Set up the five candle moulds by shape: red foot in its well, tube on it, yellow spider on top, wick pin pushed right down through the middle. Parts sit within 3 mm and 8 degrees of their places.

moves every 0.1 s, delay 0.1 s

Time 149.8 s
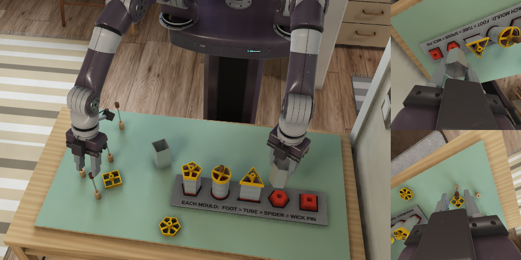C549 R428749429491597479408500539039e458658497 L562743425500600501422499562048e570650486

L503531498
L501521500
L501513500
hold
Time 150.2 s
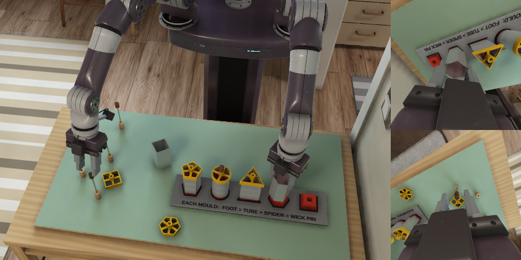C549 R428749429491597479408500539039e458658497 L563755423500600500421500562048e571659481

L501501501
hold
hold
hold
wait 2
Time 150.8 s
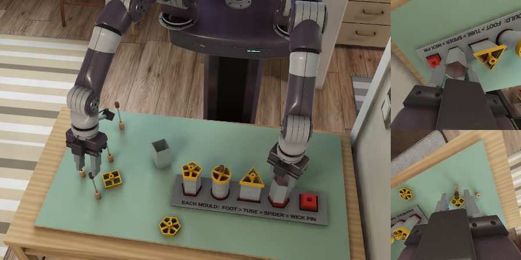C549 R428749429491597479408500539039e458658497 L563757423500600500421500562048e571660481

L503500504
L505503507
L505505507500501499500
L503506506
L501507503
